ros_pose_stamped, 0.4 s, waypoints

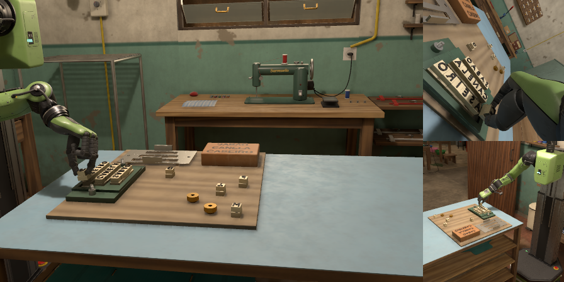R 413 -386 73, 9 -43 -90, 99 -8 14, 8, tips 15 30 125, 15 62 126, 6 44 71, -10 40 63. Base. Camera 821 -1308 407, -9 96 -27, 100 8 -3
pose: {position: {x: 0.4128, y: -0.3858, z: 0.0731}, orientation: {x: 0.726, y: 0.649, z: -0.113, w: 0.196}}
gripper: {position: 0.0076}
thumb: {thumb_x: 0.0149, thumb_y: 0.0304, thumb_z: 0.1249}
index: {index_x: 0.0152, index_y: 0.0620, index_z: 0.1262}
middle: {middle_x: 0.0065, middle_y: 0.0441, middle_z: 0.0712}
ring: {ring_x: -0.0100, ring_y: 0.0403, ring_z: 0.0625}
base: {forward: 0.0000, left: 0.0000, turn_left: 0.000}

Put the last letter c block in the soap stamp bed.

pose: {position: {x: 0.4126, y: -0.3846, z: 0.0591}, orientation: {x: 0.730, y: 0.650, z: -0.104, w: 0.186}}
gripper: {position: 0.0000}
thumb: {thumb_x: 0.0150, thumb_y: 0.0344, thumb_z: 0.1240}
index: {index_x: 0.0153, index_y: 0.0583, index_z: 0.1252}
middle: {middle_x: 0.0064, middle_y: 0.0439, middle_z: 0.0715}
ring: {ring_x: -0.0100, ring_y: 0.0403, ring_z: 0.0624}
base: {forward: 0.0000, left: 0.0000, turn_left: -0.001}
